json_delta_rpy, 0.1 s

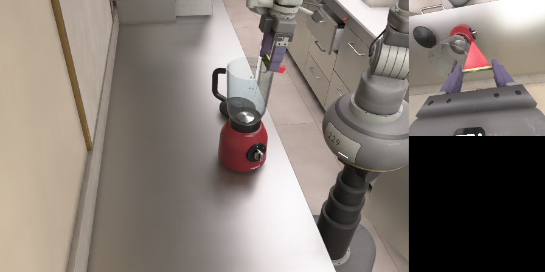R 446 -78 432, 12 -5 -99, 35 94 0, 66. Camera 1054 626 918, -39 -67 -64, -87 50 1

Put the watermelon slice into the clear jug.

{"arm": {"position": {"x": -5.3, "y": -20.4, "z": 1.7}, "rotation": {"roll": -0.4, "pitch": -1.6, "yaw": -0.5}, "grip": 0.69}}
